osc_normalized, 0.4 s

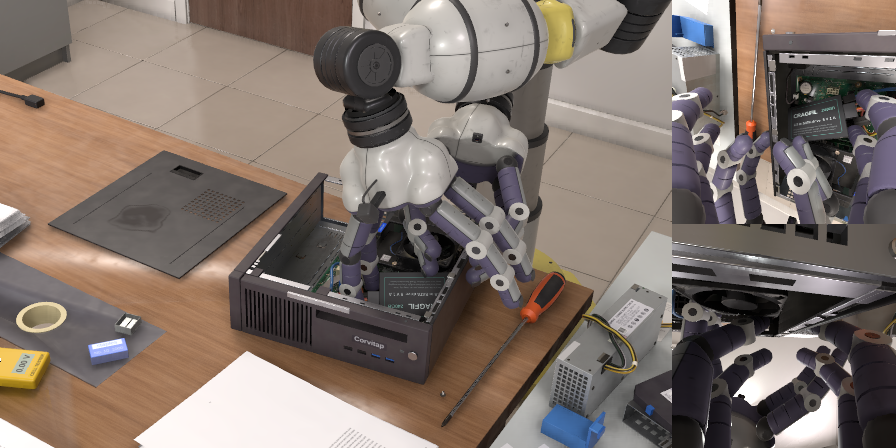R 882 358 107, 80 34 -50, -42 90 -6, 38, tips 29 -32 234, 29 32 234, -29 32 234, -29 -32 234. L 928 360 88, -13 35 -93, 21 -90 -37, 202, tips 30 116 234, 29 -115 234, -29 -116 234, -29 115 234. Camera 1924 924 930, -67 -50 -55, -61 79 2

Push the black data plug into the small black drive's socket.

[0.000, 0.000, 0.000, 0.000, 0.000, 0.000, 0.61, 0.000, 0.000, 0.000, 0.000, 0.000, 0.000, 0.000, 0.000, 0.000, 0.000, 0.000, 0.000, 0.000, 0.005, -0.013, 0.000, 0.000, 0.000, -0.89, 0.000, 0.000, 0.000, 0.000, 0.000, 0.000, 0.000, 0.000, 0.000, 0.000, 0.000, 0.000]
